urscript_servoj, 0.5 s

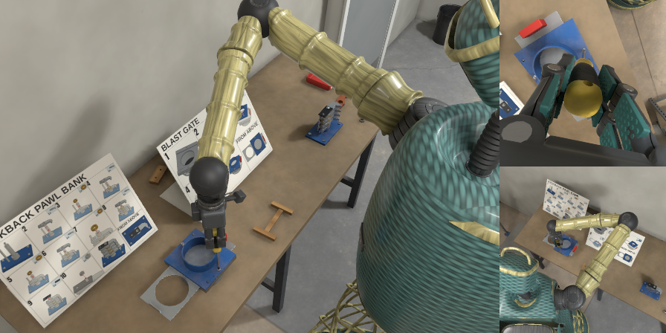R joints 105 39 68 129 -89 -73 71, 541 -68 1086, 0 0 -100, -28 96 0, 31. Torso joints 815. Base. Camera 377 542 2028, 8 -67 -74, -99 -12 0
servoj([1.8267, 0.6865, 1.1849, 2.2541, -1.5577, -1.2763, 1.2418])
rq_move(185)
set_torso([0.815])
set_base([0.000, 0.000, 0.0000])

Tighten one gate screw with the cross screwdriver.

servoj([1.8339, 0.6866, 1.1753, 2.2585, -1.5561, -1.2659, 2.2680])
rq_move(232)
set_base([0.000, 0.000, -0.0001])
